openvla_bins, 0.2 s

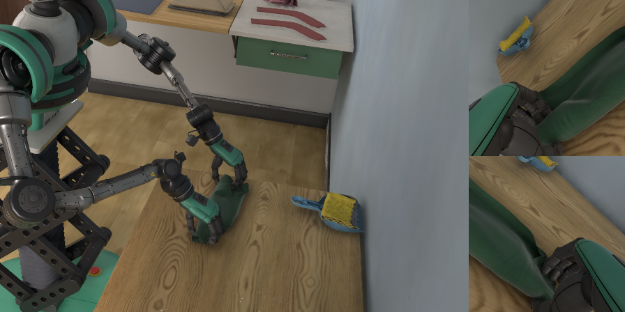R -80 201 1520, -9 84 53, 99 14 -6, 35, tips 15 21 124, 21 71 126, 4 70 125, -12 71 121, -27 77 110. L -24 82 1723, -9 85 52, -94 -25 23, 35, tips 15 -20 124, 21 -71 125, 4 -70 125, -12 -71 122, -28 -74 109. Base. Camera 993, 9 -84 -53

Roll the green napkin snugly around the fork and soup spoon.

128 128 129 128 128 128 71 128 130 128 128 125 128 128 126 128 128 126 128 128 126 128 128 128 128 128 128 128 75 128 127 128 128 130 128 128 130 128 128 130 128 128 130 128 128 128 128
